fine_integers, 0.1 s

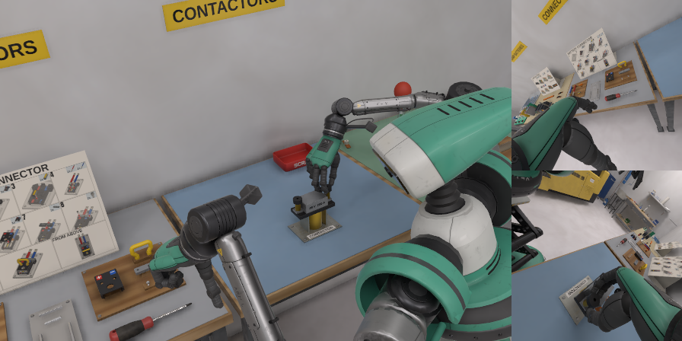R 479 -185 121, 1 -1 -100, 7 100 -1, 25, tips 15 26 124, 24 67 125, 7 66 125, -10 40 66, -21 39 60. L 391 444 300, 0 0 -100, -100 0 0, 96, tips 15 12 123, 23 -106 124, 6 -106 125, -10 -40 66, -21 -39 60. Base. Camera -110 856 896, 54 -67 -51, -81 -58 -9
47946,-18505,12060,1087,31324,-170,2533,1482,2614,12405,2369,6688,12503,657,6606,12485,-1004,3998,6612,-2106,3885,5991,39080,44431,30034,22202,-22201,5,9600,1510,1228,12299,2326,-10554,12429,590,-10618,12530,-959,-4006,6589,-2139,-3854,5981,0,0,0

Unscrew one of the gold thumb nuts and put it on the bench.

47896,-18365,12026,4615,30910,72,2162,1482,2914,12405,2369,6588,12503,657,6706,12485,-1010,4005,6555,-2075,3878,5997,39058,44451,30027,22210,-22208,5,9600,1508,1198,12309,2311,-10565,12424,595,-10619,12530,-947,-4026,6650,-2057,-3879,5952,18,-1,2
